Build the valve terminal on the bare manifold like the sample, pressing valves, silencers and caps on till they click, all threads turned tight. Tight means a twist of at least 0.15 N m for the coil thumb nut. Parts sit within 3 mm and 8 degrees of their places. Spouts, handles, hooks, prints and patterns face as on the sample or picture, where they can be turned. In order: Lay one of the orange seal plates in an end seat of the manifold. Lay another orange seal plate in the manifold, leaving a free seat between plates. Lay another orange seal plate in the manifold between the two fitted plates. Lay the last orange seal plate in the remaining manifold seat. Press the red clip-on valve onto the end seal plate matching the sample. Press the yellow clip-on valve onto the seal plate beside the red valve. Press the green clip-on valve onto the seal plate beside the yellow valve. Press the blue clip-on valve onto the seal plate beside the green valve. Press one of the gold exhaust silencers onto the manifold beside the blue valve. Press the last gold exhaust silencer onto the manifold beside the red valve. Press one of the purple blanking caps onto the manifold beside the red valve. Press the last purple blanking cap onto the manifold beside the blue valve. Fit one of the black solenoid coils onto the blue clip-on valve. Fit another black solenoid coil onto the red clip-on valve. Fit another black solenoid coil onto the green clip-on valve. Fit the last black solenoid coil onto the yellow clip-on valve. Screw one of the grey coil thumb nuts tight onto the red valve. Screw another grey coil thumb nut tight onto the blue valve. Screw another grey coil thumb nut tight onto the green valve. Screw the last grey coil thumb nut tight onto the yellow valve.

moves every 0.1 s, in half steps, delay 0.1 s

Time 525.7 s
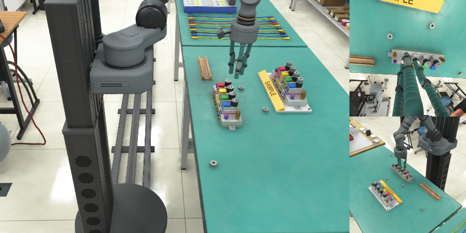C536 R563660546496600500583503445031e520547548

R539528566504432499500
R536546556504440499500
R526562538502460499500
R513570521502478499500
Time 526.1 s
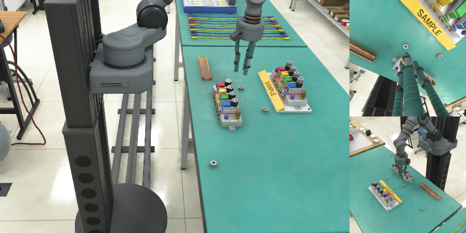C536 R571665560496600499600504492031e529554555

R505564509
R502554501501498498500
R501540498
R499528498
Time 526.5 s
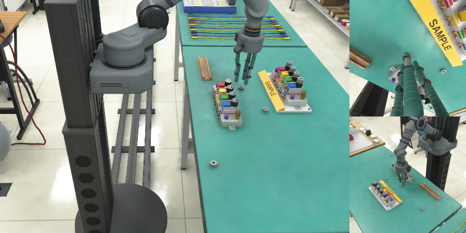C536 R573679563496600499600504503031e536562558

R500514500
hold
hold
R499506498499500498500
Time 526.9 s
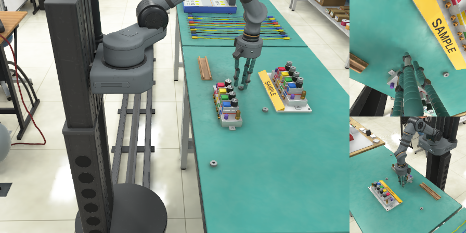C536 R573683563497600500600503503031e537564558

R499512498499500496500
R499514498499500496500
R500512500
hold
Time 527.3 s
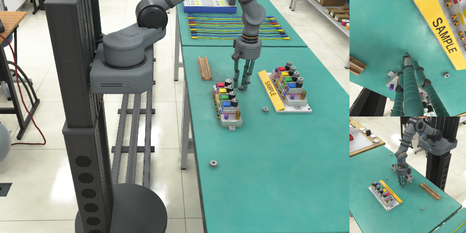C536 R573685563499600499600501503031e537565558

R500502500
hold
hold
R500500500500500500485
hold
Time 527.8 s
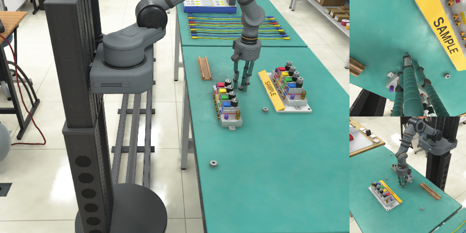C536 R573686563499600499600501503031e538565558

hold
hold
hold
hold
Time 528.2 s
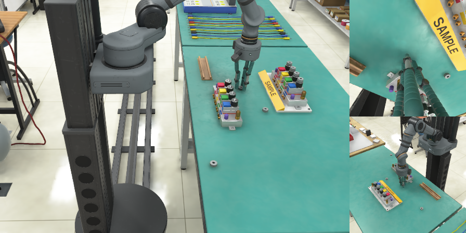C536 R573686563499600499600501503021e538565558

hold
hold
R500478500
R499452498
R494424495500494500500
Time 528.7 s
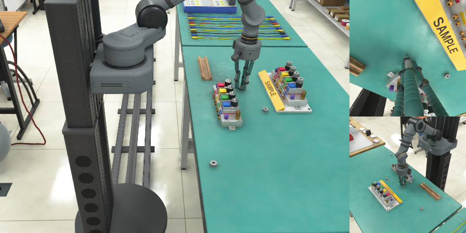C536 R573684563499600499600501503021e537564558

R489408491500482500500
R475412478501458502500
R461428462501436502500
R453450454501422504500e450458471
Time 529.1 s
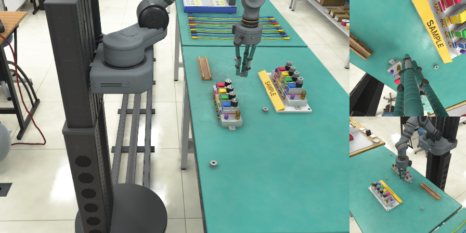C536 R570666560500600499598500518021e528552555

R451470454499420504500
R454486459499426502500
R462496463499434502500
R470502469499448502500
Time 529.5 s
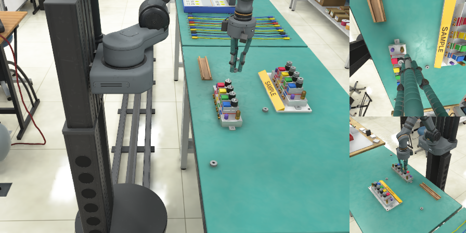C536 R560659551499600500573501568021e518544549

R476508476501460502500
R485516486500476500500
R494518495500490500500
R498512499
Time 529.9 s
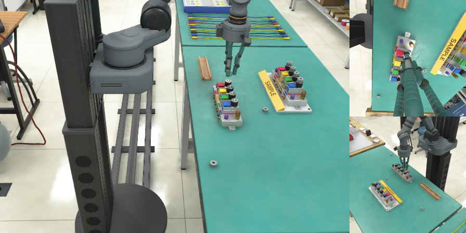C536 R555660546499600500549501587021e516543546

R500504500
hold
R500500500
R500502500
R500506500499500498500
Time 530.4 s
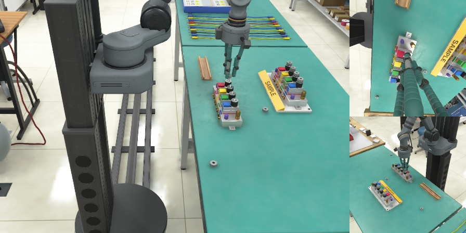C536 R555662546498600500548501588021e517543546

R500510500
R500512500499500498500
R501510502
hold
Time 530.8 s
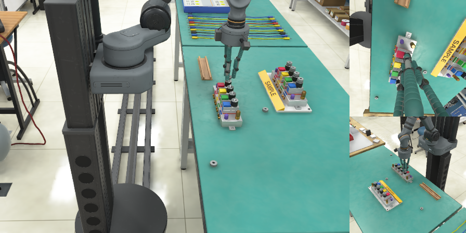C536 R555664546500600499548501588021e518544546

R500500500
hold
hold
R500500500502522499500
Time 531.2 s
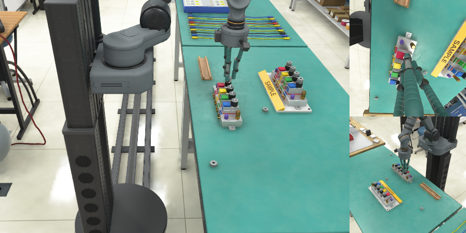C536 R555665546500600499548501588021e519544546

R500502500502564499500
R500504500500592500500
R500504500500602500500
R500504500501604498500
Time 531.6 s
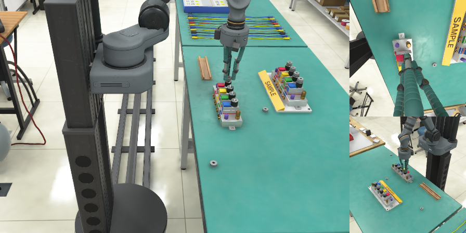C536 R555665546500600499584501554021e518544547

R500504500501604498500
R500504500500604500500
R500502500500604500500
R500502500499604498500
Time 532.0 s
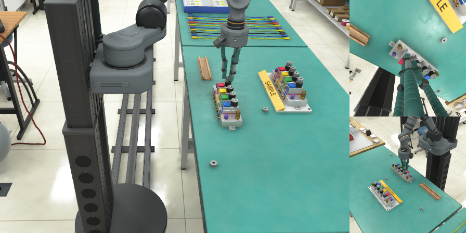C536 R555665546500600499598500479021e517545548

R500504500499604498500
R500504500501604498500
R500502500501604498500
R500502500499604498500
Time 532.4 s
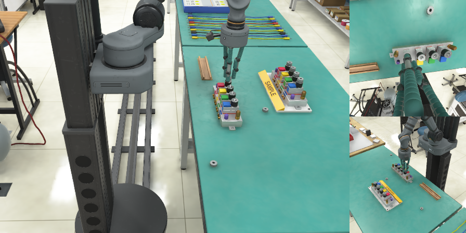C536 R555665546500600499555499416021e516546548

R500502500499604498500
R500502500499604498500
R500502500499604498500
R500502500499602498500
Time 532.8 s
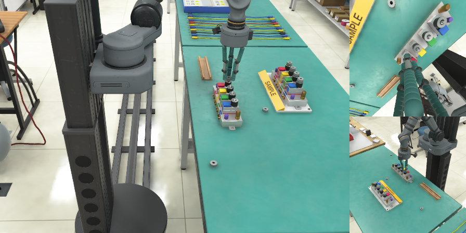C536 R555665545499600499480499402021e516547549

R500502500499602498500
R500502500499604498500
R500502500499604498500
R500504500498604499500
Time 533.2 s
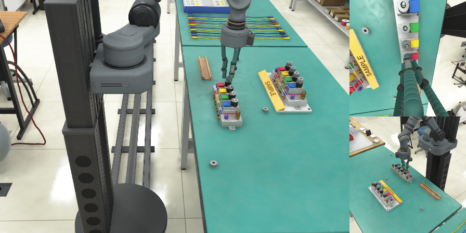C536 R555665545499600500418499443021e515548549

R501502502498604499500
R500502500499604498500
R502502499499604498500
R502504499498604499500
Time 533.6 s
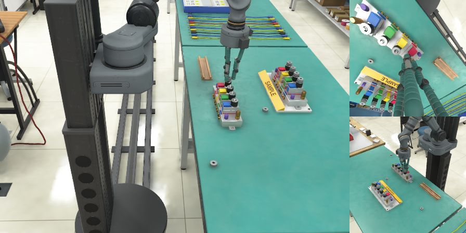C536 R555665545499600500402499518021e514549549

R502504499498604499500
R502502499499604498500
R502502499498604501500
R502502499498604501500
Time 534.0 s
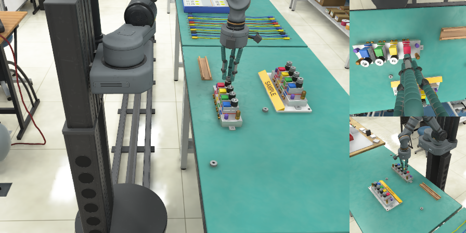C536 R555665546500600500442500582021e513549550

R502502499499594498500
R502502499499556498500
hold
R502502499498502501500
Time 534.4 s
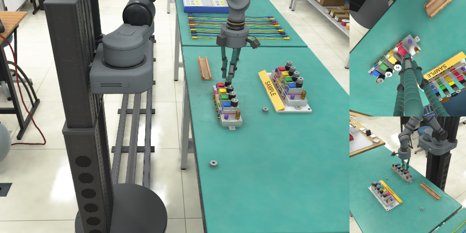C536 R555665546500600500493500600021e513550550

hold
hold
R502502499500498500510
R502502499500498500509
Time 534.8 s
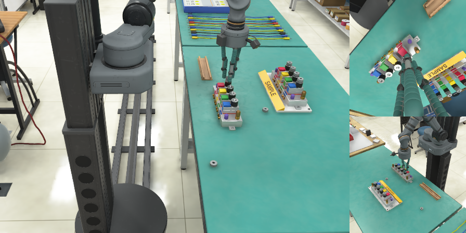C536 R555665546500600500493500600021e513550550

hold
hold
R500500500498490501500
R500500500500450500500
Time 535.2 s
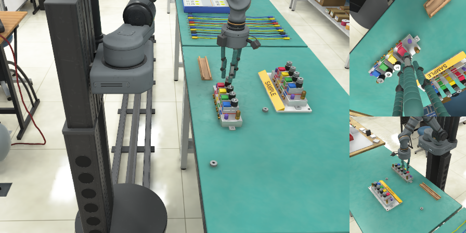C536 R555665546500600500492500600030e513550550

R500500500500408500500
R500500500500392500500
R500500500500388500500
R500500500500388500500
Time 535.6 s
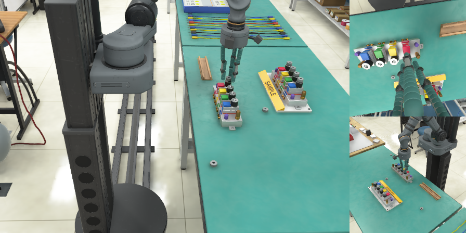C536 R555665546500600500433500574030e514549550

R500500500500390500500
R500500500500390500500
R500500500500388500500e502502499
R500500500501390502500
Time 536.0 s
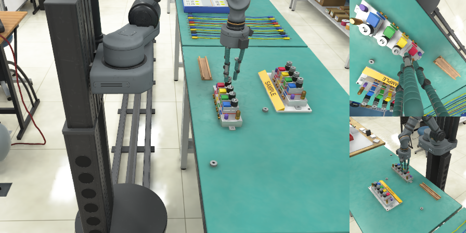C536 R555665546500600500400500500030e515548549

R500500500500390500500
R500500500500388500500
R500500500500388500500
R500500500501390502500
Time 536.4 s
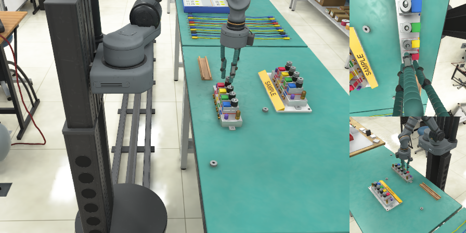C536 R555665546500600500432500426030e515547549

R499500498500388500500
R499502498500388500500
R500500500500390500500
R500500500501390502500
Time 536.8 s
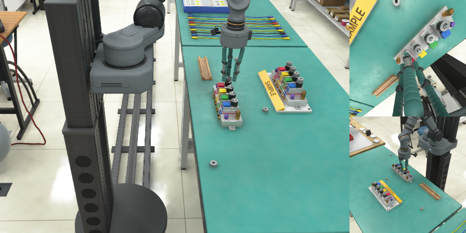C536 R555665545500600500509500400030e517546548

R500500500501390502500
R500500500500388500500
R500500500500390500500e501500498
R500500500500390500500
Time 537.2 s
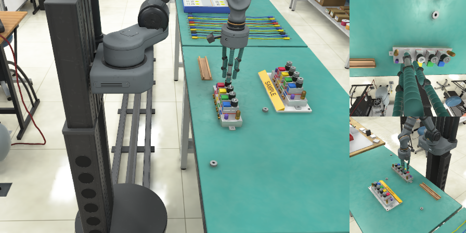C536 R555665545500600500580500439030e519545547

R502500499500388500500
R502500499500390500500
R500500500501390502500
R500500500500390500500
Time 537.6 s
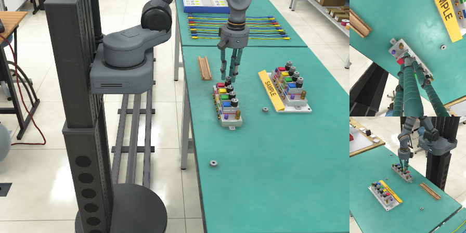C536 R555665545500600500598500518030e519544545

R500500500500390500500
R500500500500388500500
R500500500500400500500
R500500500500440500500
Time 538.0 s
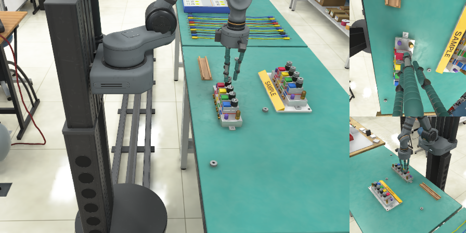C536 R555665545500600500554501584030e521543544

R500500500500480500500
hold
hold
R499500498500500500487
hold
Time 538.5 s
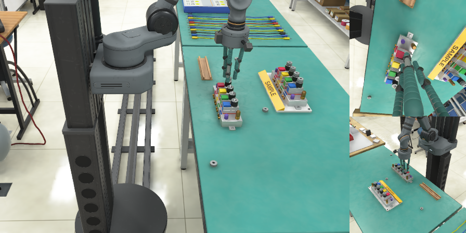C536 R555665546500600500538500592030e521543543

R500500500
hold
hold
hold
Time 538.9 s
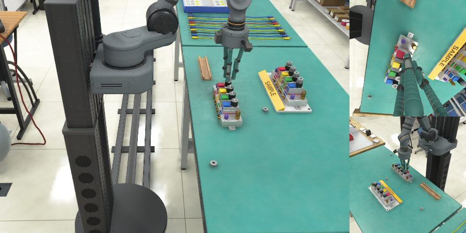C536 R555665545500600500538501592021e521543543

R502500499500510500495
R502500499500548500500e495504510
R502500499500584500500
R502500499499600498500
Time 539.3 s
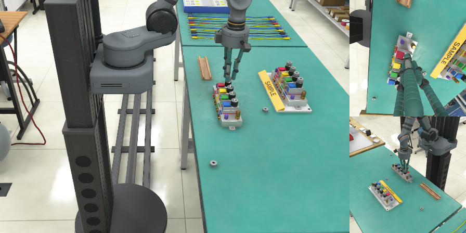C536 R555665545499600500552501586021e521543544

R502500499500606500500
R502500499500606500500
R502500499499604498500
R502500499499604498500
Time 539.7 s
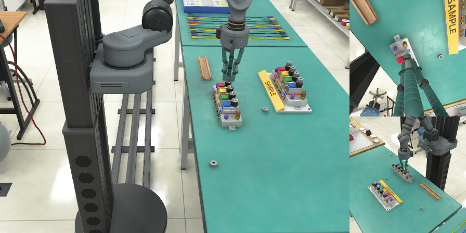C536 R555665545499600500597501526021e520544545

R502500499500602500500
R502500499499604498500
R502500499499604498500
R502500499499604498500
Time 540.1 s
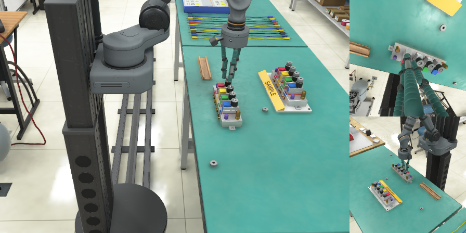C536 R555665546499600500587500451021e519545546

R502500499499602498500
R502500499499604498500
R502500499499604498500
R502500499499602498500
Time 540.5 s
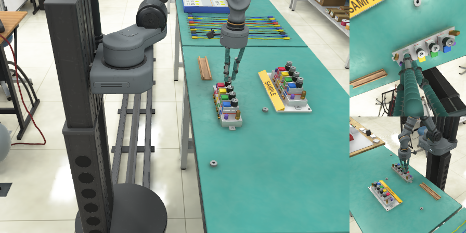C536 R555665546499600500528500404021e518546547

R502500499499604498500e492506507
R501500498499604498500
R501500498499604498500
R501500498500602500500
